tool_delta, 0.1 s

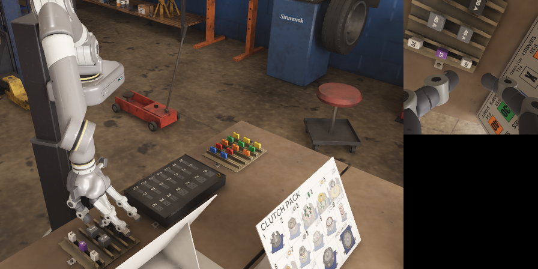R -292 821 885, 5 100 -2, 94 -5 -35, 29, tips 0 -28 176, 30 125 156, 0 24 178, -30 125 156. Base. Camera 983, 1 52 86, 100 -2 0

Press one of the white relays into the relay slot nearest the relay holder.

R486496532499499516499t500501500i500499501m500501500r500499501
